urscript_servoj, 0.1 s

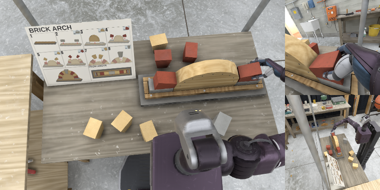R joints 59 80 -87 76 165 -50 -39, 451 -352 896, -9 78 -62, 99 13 1, 49, tips 13 9 104, 17 71 105, 3 71 105, -11 71 103, -24 71 92. Torso joints 651. Base. Camera 6 105 1873, 32 1 -95, 2 -100 0
servoj([1.0379, 1.3890, -1.5224, 1.3261, 2.8764, -0.8646, -0.6804])
rq_move(101)
set_thumb([0.013, 0.009, 0.104])
set_index([0.017, 0.071, 0.105])
set_middle([0.003, 0.071, 0.105])
set_ring([-0.011, 0.071, 0.103])
set_little([-0.024, 0.071, 0.092])
set_torso([0.651])
set_base([0.000, 0.000, 0.0000])

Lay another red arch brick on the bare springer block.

servoj([1.0213, 1.3890, -1.5079, 1.3346, 2.8755, -0.8569, -0.6819])
rq_move(148)
set_thumb([0.017, 0.054, 0.087])
set_index([0.018, 0.047, 0.101])
set_middle([0.004, 0.056, 0.102])
set_ring([-0.010, 0.065, 0.102])
set_little([-0.024, 0.069, 0.092])
set_base([0.000, 0.000, 0.0001])
